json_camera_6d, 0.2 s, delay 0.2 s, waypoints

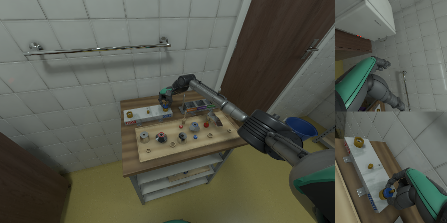R -11 -36 737, -3 72 69, -75 -47 46, 7, tips 6 31 124, 26 62 125, 7 45 70, -10 42 62, -22 41 56. L -511 82 52, 26 -78 57, 87 -7 -49, 96, tips 15 12 123, 21 -106 124, 4 -106 125, -13 -107 122, -28 -104 102. Base. Head -16 38. Camera 549, 3 -72 -69
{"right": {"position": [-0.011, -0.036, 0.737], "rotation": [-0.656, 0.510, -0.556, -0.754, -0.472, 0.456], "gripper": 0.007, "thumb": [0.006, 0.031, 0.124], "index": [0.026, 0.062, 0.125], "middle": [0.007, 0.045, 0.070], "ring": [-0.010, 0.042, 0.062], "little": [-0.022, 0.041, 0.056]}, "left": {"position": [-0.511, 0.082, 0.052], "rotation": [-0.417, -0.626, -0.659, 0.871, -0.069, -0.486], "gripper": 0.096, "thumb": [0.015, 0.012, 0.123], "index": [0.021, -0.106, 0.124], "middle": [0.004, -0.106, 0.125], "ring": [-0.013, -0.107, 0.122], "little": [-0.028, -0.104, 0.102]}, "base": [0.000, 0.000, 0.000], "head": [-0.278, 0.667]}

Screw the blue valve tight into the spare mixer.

{"right": {"position": [-0.011, -0.036, 0.737], "rotation": [-0.661, 0.508, -0.552, -0.749, -0.477, 0.459], "gripper": 0.000, "thumb": [0.021, 0.044, 0.120], "index": [0.018, 0.050, 0.121], "middle": [0.007, 0.045, 0.069], "ring": [-0.010, 0.042, 0.062], "little": [-0.021, 0.041, 0.055]}, "left": {"position": [-0.511, 0.081, 0.052], "rotation": [-0.416, -0.626, -0.659, 0.872, -0.070, -0.484], "gripper": 0.096, "thumb": [0.015, 0.012, 0.123], "index": [0.021, -0.106, 0.124], "middle": [0.004, -0.106, 0.125], "ring": [-0.013, -0.107, 0.122], "little": [-0.028, -0.104, 0.102]}, "base": [0.000, 0.000, -0.001], "head": [-0.276, 0.666]}
